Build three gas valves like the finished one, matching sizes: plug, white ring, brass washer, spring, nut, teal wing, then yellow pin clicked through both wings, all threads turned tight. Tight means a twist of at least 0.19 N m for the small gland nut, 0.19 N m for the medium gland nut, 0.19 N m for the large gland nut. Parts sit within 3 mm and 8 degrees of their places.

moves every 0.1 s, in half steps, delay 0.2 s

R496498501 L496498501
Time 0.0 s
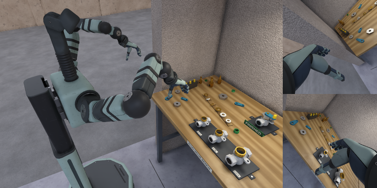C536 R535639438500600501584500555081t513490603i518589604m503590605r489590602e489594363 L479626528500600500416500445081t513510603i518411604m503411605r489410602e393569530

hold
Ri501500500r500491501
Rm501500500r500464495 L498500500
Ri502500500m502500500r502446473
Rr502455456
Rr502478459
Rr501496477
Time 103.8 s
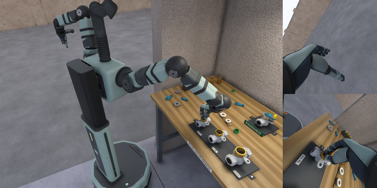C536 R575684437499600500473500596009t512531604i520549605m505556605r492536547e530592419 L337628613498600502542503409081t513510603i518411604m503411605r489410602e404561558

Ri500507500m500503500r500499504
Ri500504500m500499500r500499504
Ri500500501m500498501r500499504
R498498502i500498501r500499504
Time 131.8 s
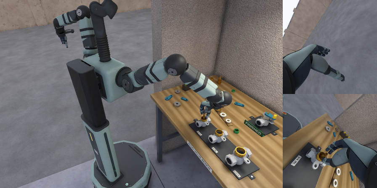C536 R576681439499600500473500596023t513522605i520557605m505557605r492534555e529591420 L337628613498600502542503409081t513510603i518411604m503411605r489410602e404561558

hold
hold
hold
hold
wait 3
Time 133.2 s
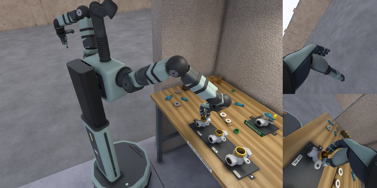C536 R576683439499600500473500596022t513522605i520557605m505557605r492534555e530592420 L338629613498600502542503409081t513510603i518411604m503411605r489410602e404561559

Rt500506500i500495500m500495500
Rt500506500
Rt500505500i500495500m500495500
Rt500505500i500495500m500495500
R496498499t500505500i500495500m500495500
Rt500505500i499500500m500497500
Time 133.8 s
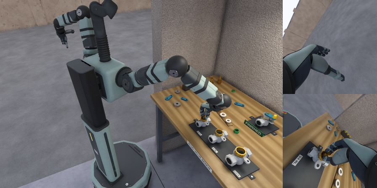C536 R576683439499600500473500596010t513529605i520551606m505551605r492534555e530592420 L338629613498600502542503409081t513510603i518411604m503411605r489410602e404561559

Rt500505500m500501500
R498500498t500505498i499496499m500497499
Rt501510496i499491498m500493497r500500498
Rt502515493i498488496m499489495
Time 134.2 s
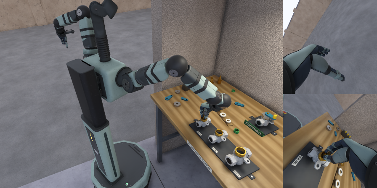C536 R576683439500600500473500596006t513532605i520551606m505551606r492534555e530592420 L338629613498600502542503409081t513510603i518411604m503411605r489410602e404561559

Rt501512495i498491497m499492496r500500497
Rt501510496i499494498m500494497
Rr500500498
Rr500500498
Rr500500498
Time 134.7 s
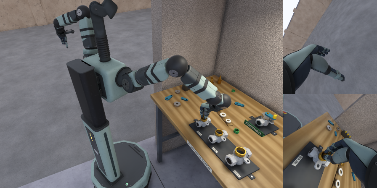C536 R576683439499600500473500596003t513533604i521548606m505549605r492534552e530592420 L338629613498600502542503409081t513510603i518411604m503411605r489410602e404561559

hold
Rr500500498
hold
hold
Rr500501498
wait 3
R498498498r499501500
R497498496
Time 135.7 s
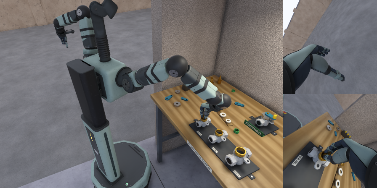C536 R576683439499600500473500596003t513533604i521548606m506549605r492535547e530592420 L338629613498600502542503409081t513510603i518411604m503411605r489410602e404561559

hold
R499498494t500511496
R499496494t500513495i498493497m499493497
Rt501514495i498492497m499492497
Rt501515494m499491496
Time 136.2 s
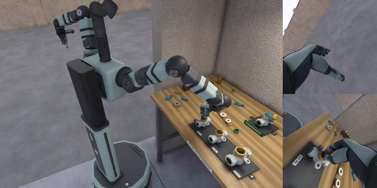C536 R576683439499600500473499596003t513533604i521548606m505550605r491536547e530592419 L337629613498600502542503409081t513510603i518411604m503411605r489410602e404561559

Ri498492497
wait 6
R500494498 L496498499
hold
L498498498
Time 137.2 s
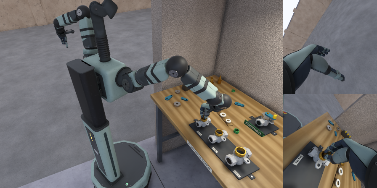C536 R576683439499600500473499596002t513534604i521548605m504549605r491536547e530592419 L337629613498600502542503409081t513510603i518411604m503411605r489410602e404561559

hold
hold
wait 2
R499494496
hold
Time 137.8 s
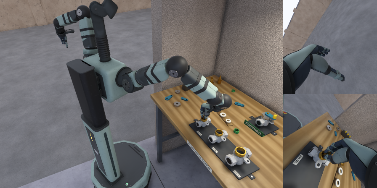C536 R576683439499600500473500596002t513534604i521548605m504549605r491536547e530592419 L338628613498600502542503409081t513510603i518411604m503411605r489410602e404561558

hold
hold
Rt501513495i498491497
hold
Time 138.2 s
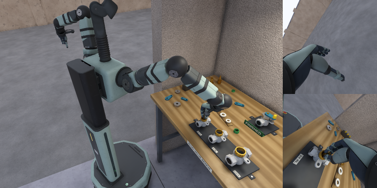C536 R577683438499600500473500596002t513534604i521548605m504549605r491536547e530592419 L338628613498600502542503409081t513510603i518411604m503411605r489410602e404561558

hold
hold
R496496501
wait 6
R496496499
hold
hold
R494498501
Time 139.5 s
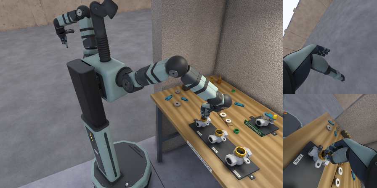C536 R576683438499600500473500596002t513534604i521547605m504549605r491536547e530592419 L338628613498600502542503409081t513510603i518411604m503411605r489410602e404561558

hold
hold
hold
hold
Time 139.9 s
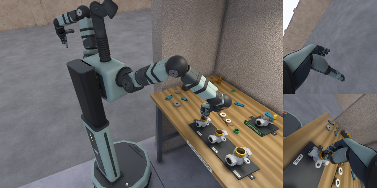C536 R576683438500600500473500596002t513533604i521547605m504549605r491536547e530592419 L338628613498600502542503409081t513510603i518411604m503411605r489410602e404561558

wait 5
R494496503
hold
hold
Rt500514494i497492496
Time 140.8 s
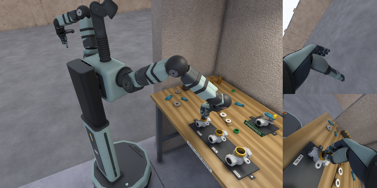C536 R576683439499600500473500596002t513533604i521547605m504549605r491536547e529591419 L338628612498600502542503409081t513510603i518411604m503411605r489410602e404561558

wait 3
R498496500
hold
hold
R498498500 L496502501
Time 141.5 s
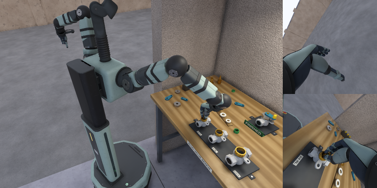C536 R576683439499600500473500596002t512533604i520547605m504549605r491536547e530591419 L338628613498600502542503409081t513510603i518411604m503411605r489410602e404561558

R498502500t500511496i499493497m501493496e498506500 L496506501e500508500
R498504500t500509497i499494498m501494497e498508500 L496510499e500510500
Rt500510496m501493497
Rt500513496i498493498
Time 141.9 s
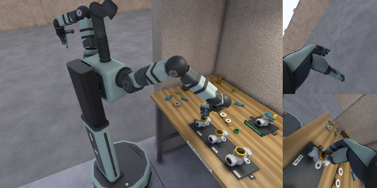C536 R576683439500600500473500596003t512532604i520547605m505549605r491536547e529592419 L337629613498600502542503409081t513510603i518411604m503411605r489410602e404562559

Rt500515495i498492497
Rt500515494m500492496
hold
hold
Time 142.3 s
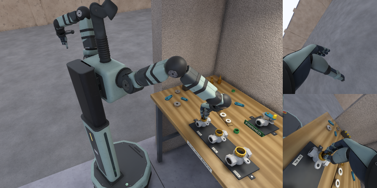C536 R576683439500600500473500596003t512532604i520547605m506549605r491536547e529592419 L337630612498600502542503409081t513510603i518411604m503411605r489410602e404562559

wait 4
L498498500
R496494499e502494500 L498490500e500492500
R496486499e502484500 L498482500e500484500
R498482498e502482502 L498482498e500480500
Re500488500
R496490501
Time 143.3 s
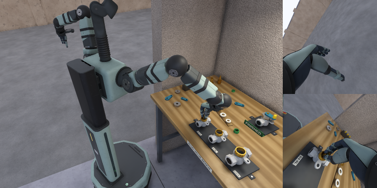C536 R576682439499600500473499596003t512533604i520547605m506550605r491536547e530590420 L338626612498600502542503409081t513510603i518411604m503411605r489410602e404559558

Rt502514495m499490495
hold
R496492501
hold
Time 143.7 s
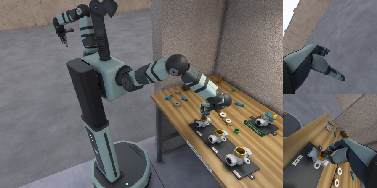C536 R576681439499600500473500596003t512533604i520547605m506550606r491536547e530590419 L338626612498600502542503409081t513510603i518411604m503411605r489410602e404559558

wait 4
L496500501
R496484501t503515494m499489494e498490500 L496492501e500492500
R496472501t502512495i498495498m499490495e500476500 L496476501e500476500
R498462500t503513495m499489495e500466500 L496466501e500466500
